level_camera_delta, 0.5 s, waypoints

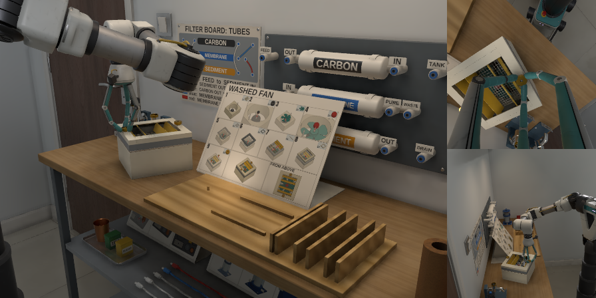R -315 375 1321, 0 100 0, -81 0 58, 18, tips 0 -16 198, 16 4 198, -8 12 197. Base. Camera 513, 0 32 95, 100 1 0

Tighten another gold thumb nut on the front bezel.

R500499498500503500512t500527490i457489481m522466484 B500500500
